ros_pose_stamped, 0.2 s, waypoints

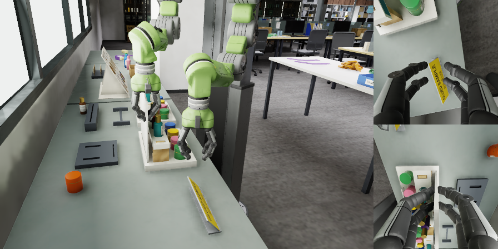R 472 123 198, -4 -7 -100, 86 -51 0, 0, tips 19 -6 147, 18 9 147, -18 9 147, -18 -7 146. L 445 333 129, 0 0 -100, -67 74 0, 32, tips 19 24 147, 18 -24 147, -18 -24 147, -18 24 147. Base. Camera 991 823 536, -66 -64 -39, -71 71 3
right_pose: {position: {x: 0.4720, y: 0.1228, z: 0.1979}, orientation: {x: 0.868, y: 0.495, z: -0.037, w: 0.020}}
right_gripper: {position: 0.0000}
right_thumb: {thumb_x: 0.0188, thumb_y: -0.0060, thumb_z: 0.1469}
right_index: {index_x: 0.0184, index_y: 0.0089, index_z: 0.1465}
right_middle: {middle_x: -0.0184, middle_y: 0.0086, middle_z: 0.1466}
right_ring: {ring_x: -0.0184, ring_y: -0.0066, ring_z: 0.1460}
left_pose: {position: {x: 0.4450, y: 0.3331, z: 0.1286}, orientation: {x: 0.358, y: -0.934, z: -0.002, w: 0.002}}
left_gripper: {position: 0.0317}
left_thumb: {thumb_x: 0.0186, thumb_y: 0.0239, thumb_z: 0.1465}
left_index: {index_x: 0.0184, index_y: -0.0239, index_z: 0.1466}
left_middle: {middle_x: -0.0184, middle_y: -0.0236, middle_z: 0.1467}
left_ring: {ring_x: -0.0184, ring_y: 0.0240, ring_z: 0.1466}
base: {forward: 0.0000, left: 0.0000, turn_left: 0.000}

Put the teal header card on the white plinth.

right_pose: {position: {x: 0.4745, y: 0.1267, z: 0.1951}, orientation: {x: 0.868, y: 0.495, z: -0.039, w: 0.022}}
right_gripper: {position: 0.0003}
right_thumb: {thumb_x: 0.0187, thumb_y: 0.0101, thumb_z: 0.1389}
right_index: {index_x: 0.0184, index_y: -0.0150, index_z: 0.1339}
right_middle: {middle_x: -0.0184, middle_y: -0.0149, middle_z: 0.1339}
right_ring: {ring_x: -0.0184, ring_y: 0.0143, ring_z: 0.1341}
left_pose: {position: {x: 0.4450, y: 0.3332, z: 0.1285}, orientation: {x: 0.358, y: -0.934, z: -0.003, w: 0.001}}
left_gripper: {position: 0.0315}
left_index: {index_x: 0.0184, index_y: -0.0237, index_z: 0.1465}
left_middle: {middle_x: -0.0184, middle_y: -0.0237, middle_z: 0.1467}
left_ring: {ring_x: -0.0184, ring_y: 0.0236, ring_z: 0.1465}
base: {forward: 0.0000, left: -0.0001, turn_left: 0.000}
